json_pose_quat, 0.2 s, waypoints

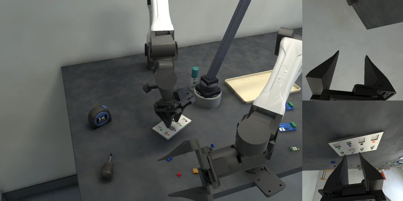R 192 70 32, -15 45 -88, -95 -31 1, 36. L 346 307 131, 95 -25 -19, 7 76 -64, 75. Camera 546 619 640, -36 -70 -62, -89 46 0
{"right": {"position": [0.192, 0.070, 0.032], "rotation": [0.142, -0.784, 0.570, 0.201], "gripper": 0.036}, "left": {"position": [0.346, 0.307, 0.131], "rotation": [0.562, -0.176, 0.752, -0.297], "gripper": 0.075}}

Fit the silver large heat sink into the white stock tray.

{"right": {"position": [0.194, 0.068, 0.059], "rotation": [0.148, -0.783, 0.569, 0.203]}}
